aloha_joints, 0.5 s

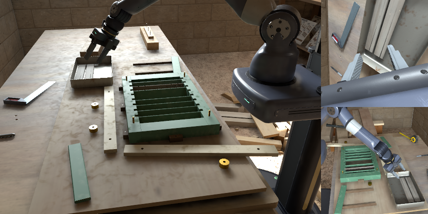R joints 34 64 56 35 36 -1, 677 -327 126, 57 1 -82, -68 -54 -49, 56. Torso joints 519. Base. Camera 564 835 520, -13 -87 -48, -99 15 0
[0.594, 1.109, 0.982, 0.606, 0.621, -0.025, 0.51, 0.519, 0.000, 0.000, 0.000]

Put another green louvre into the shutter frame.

[0.375, 1.014, 1.130, 0.339, 0.579, -0.212, 0.51, 0.519, 0.000, 0.000, 0.000]
